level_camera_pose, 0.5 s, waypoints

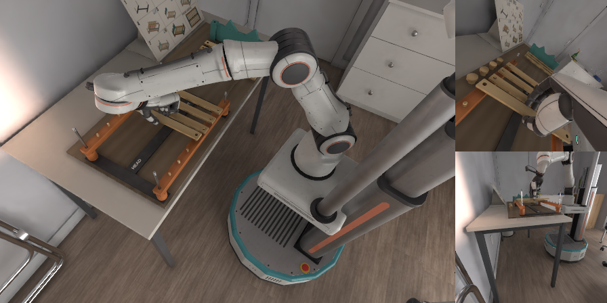R -179 721 592, 2 100 5, 48 -6 88, 22, tips 21 45 176, 33 88 178, 9 88 177, -14 60 80, -31 59 72. Base. Camera 1617, 7 84 54, 100 -8 0
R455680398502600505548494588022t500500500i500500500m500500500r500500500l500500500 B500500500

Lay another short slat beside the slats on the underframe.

R455684398503600507548492587007t504535486i497482493m499485493l501500500
